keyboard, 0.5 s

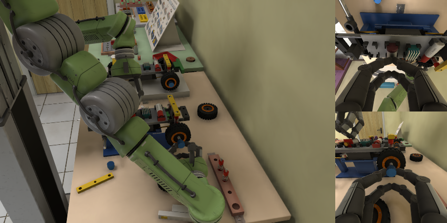R 41 595 626, -18 23 96, 98 0 18, 16, tips 19 -15 146, 18 17 146, -18 6 143, -18 -4 143. L -118 497 720, 10 82 -56, 98 0 18, 0, tips 18 7 147, 18 -4 144, -18 -5 147, -18 7 147. Base. Camera 670, 0 58 81, 100 0 0

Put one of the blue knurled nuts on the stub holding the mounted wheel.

R> a1 f1 w8 i1 x15
